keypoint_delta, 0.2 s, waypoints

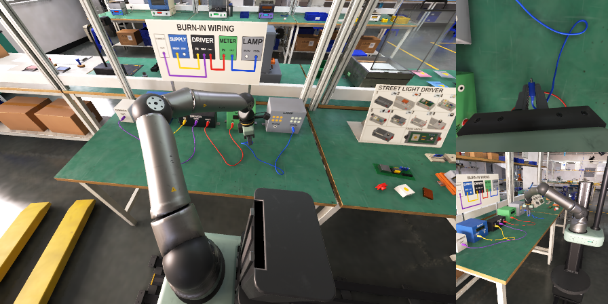R 109 587 605, 18 98 0, 2 0 -100, 13. Base. Head -84 48. Camera 661, 0 74 67, 100 0 0

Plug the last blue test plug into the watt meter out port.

R501497515494500503506500530 B500500500 E501500
